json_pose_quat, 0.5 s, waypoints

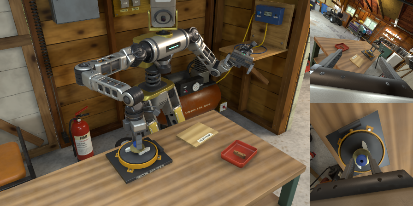R 354 -515 86, 0 0 -100, 92 -40 0, 40. L 431 108 236, 28 -96 -7, -90 -29 32, 110. Base. Camera 1015 -1079 745, -61 62 -49, 73 69 -4
{"right": {"position": [0.354, -0.515, 0.086], "rotation": [0.000, -0.838, -0.546, 0.000], "gripper": 0.040}, "left": {"position": [0.431, 0.108, 0.236], "rotation": [0.493, 0.650, -0.336, 0.472], "gripper": 0.110}, "base": [0.000, 0.000, 0.000]}

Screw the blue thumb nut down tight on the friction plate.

{"right": {"rotation": [0.000, -0.428, -0.904, 0.000]}}
